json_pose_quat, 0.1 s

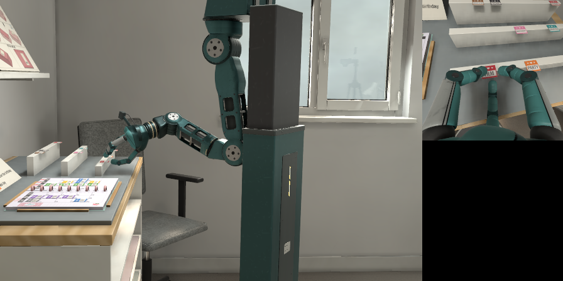R 428 157 929, 75 31 -59, 12 -94 -33, 25, tips 0 -21 152, 18 10 153, -18 11 153. Base. Camera -799 1478 1205, 52 -84 -12, -85 -53 2
{"arm": {"position": [0.428, 0.157, 0.929], "rotation": [0.179, -0.891, 0.015, -0.417], "gripper": 0.025, "thumb": [0.000, -0.021, 0.152], "index": [0.018, 0.010, 0.153], "middle": [-0.018, 0.011, 0.153]}, "base": [0.000, 0.000, 0.000]}

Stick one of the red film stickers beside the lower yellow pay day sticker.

{"arm": {"position": [0.434, 0.152, 0.921], "gripper": 0.026, "thumb": [0.000, -0.021, 0.153]}}
